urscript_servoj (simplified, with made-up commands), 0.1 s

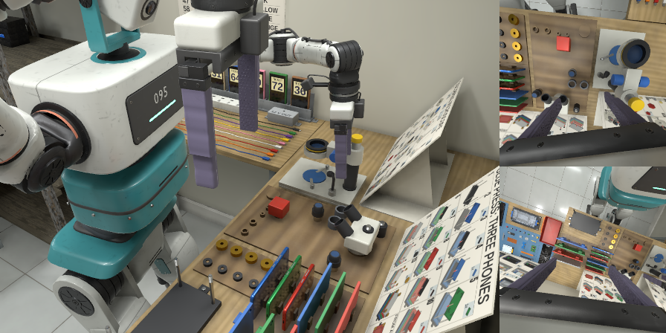R joints 157 35 -125 88 -39 103 -137, 383 -217 1256, 0 0 -100, 0 100 0, 128. L joints 84 49 -74 102 84 -97 54, 491 234 979, 11 -2 -99, -4 100 -3, 105. Torso joints 366. Base. Camera 551 -603 1503, -29 78 -55, 94 33 -2
right: servoj([2.7425, 0.6040, -2.1734, 1.5415, -0.6874, 1.8059, -2.3940])
right: rq_move(0)
left: servoj([1.4634, 0.8509, -1.2866, 1.7863, 1.4664, -1.6962, 0.9486])
left: rq_move(45)
set_torso([0.366])
set_base([0.000, 0.000, 0.0000])

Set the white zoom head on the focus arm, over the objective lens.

left: servoj([1.4601, 0.6844, -1.3085, 1.6749, 1.3925, -1.6553, 0.8854])
set_base([0.000, 0.000, 0.0001])
